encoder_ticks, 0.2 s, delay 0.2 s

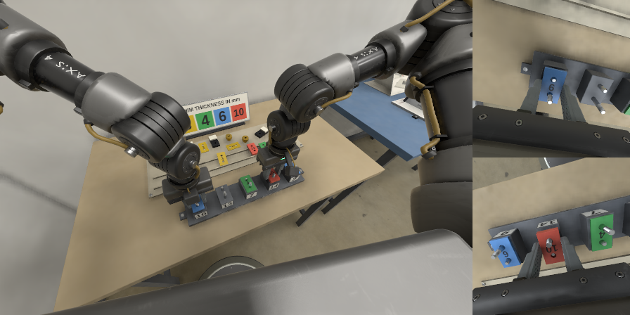R joints 114 26 -111 134 -68 9 3, 394 -180 925, 0 0 -100, -21 98 0, 33. L joints 120 4 -113 135 -56 8 49, 340 69 922, 1 0 -100, 21 -98 0, 33. Torso joints 672. Base. Head -10 50. Camera 126 -13 1363, 63 -11 -77, -17 -99 0
3345,2349,784,3572,1272,2145,2081,33,3408,2091,765,3578,1416,2134,2610,33,672,0,0,2048,1935,2622

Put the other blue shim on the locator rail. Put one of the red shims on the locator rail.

3329,2345,779,3571,1273,2126,2082,0,3395,2086,758,3578,1415,2117,2610,1,672,0,0,2048,1934,2622
